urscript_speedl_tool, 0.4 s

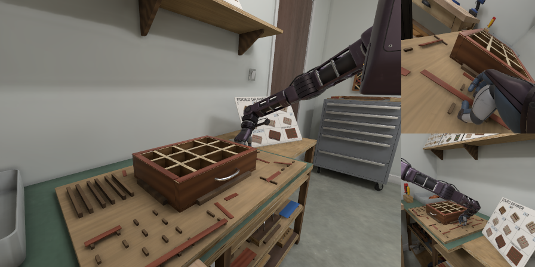R 208 292 777, 12 98 -13, -72 0 -70, 13, tips 14 22 90, 14 58 92, 5 36 62, -9 33 56, -18 33 50. Base. Camera 322, 0 25 97, 100 0 0

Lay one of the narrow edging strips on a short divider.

speedl(in_tool([-0.005, 0.002, 0.017, 0.00, 0.00, 0.00]), a=5)
rq_move(215)
set_thumb([0.000, 0.000, 0.000])
set_index([0.000, 0.000, 0.000])
set_middle([0.000, 0.000, 0.000])
set_ring([0.000, 0.000, 0.000])
set_little([0.000, 0.000, 0.000])
set_base([0.000, 0.000, 0.000])
